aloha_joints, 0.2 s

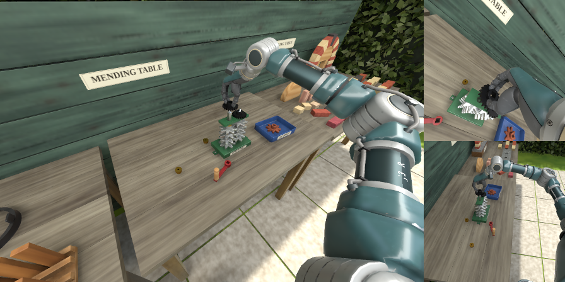R joints 104 62 -90 84 88 -66 11, 630 -327 269, 1 0 -100, 98 20 1, 22, tips 15 27 124, 24 63 125, 7 65 126, -10 43 56, -22 42 51. Torso joints 629. Base. Head -23 42. Camera 131 -37 577, 68 -28 -68, -39 -92 0
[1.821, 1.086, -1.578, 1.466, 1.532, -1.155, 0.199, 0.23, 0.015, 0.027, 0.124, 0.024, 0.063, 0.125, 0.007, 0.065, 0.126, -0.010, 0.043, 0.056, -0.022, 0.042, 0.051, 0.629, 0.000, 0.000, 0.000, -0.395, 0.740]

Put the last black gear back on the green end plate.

[1.797, 1.098, -1.588, 1.500, 1.491, -1.120, 0.232, 0.08, 0.017, 0.053, 0.115, 0.022, 0.050, 0.121, 0.006, 0.051, 0.120, -0.011, 0.043, 0.056, -0.021, 0.041, 0.052, 0.629, 0.000, 0.000, 0.000, -0.396, 0.740]
